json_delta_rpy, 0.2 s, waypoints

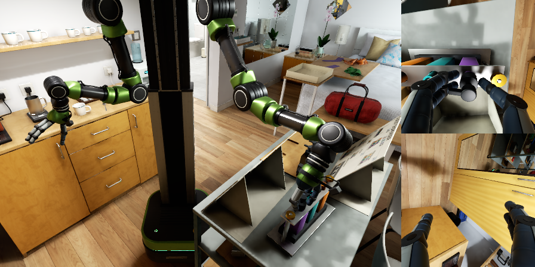R 302 -481 198, 45 -45 -77, 74 -29 61, 126, tips 0 -75 146, 12 74 147, -12 74 147. L 615 481 160, -2 1 -100, 55 -83 -2, 35, tips 0 27 146, 12 -24 146, -12 -25 146. Base. Camera 1130 156 744, -85 1 -53, 1 100 0

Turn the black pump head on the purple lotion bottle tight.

{"right": {"position": {"x": -0.5, "y": -0.2, "z": 0.0}, "rotation": {"roll": 0.1, "pitch": 0.0, "yaw": 0.0}, "index": {"index_x": 0.0, "index_y": -0.1, "index_z": 0.0}, "middle": {"middle_x": 0.0, "middle_y": -0.1, "middle_z": 0.0}}, "left": {"position": {"x": 0.4, "y": -0.7, "z": 1.1}, "rotation": {"roll": -0.4, "pitch": -0.5, "yaw": 40.0}, "grip": 0.29, "thumb": {"thumb_x": 0.0, "thumb_y": 1.0, "thumb_z": 0.2}, "index": {"index_x": 0.0, "index_y": -1.6, "index_z": -0.2}, "middle": {"middle_x": 0.0, "middle_y": -1.2, "middle_z": 0.1}}}
